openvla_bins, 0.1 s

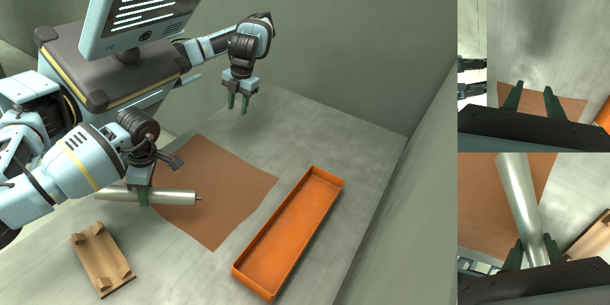R -208 106 773, -9 76 64, -1 64 -76, 39. L 28 -146 1016, -8 76 65, 79 44 -42, 40. Base. Camera 667, 8 -76 -64

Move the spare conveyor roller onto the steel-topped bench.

133 123 136 129 117 119 0 128 128 128 128 128 128 94 128 128 128
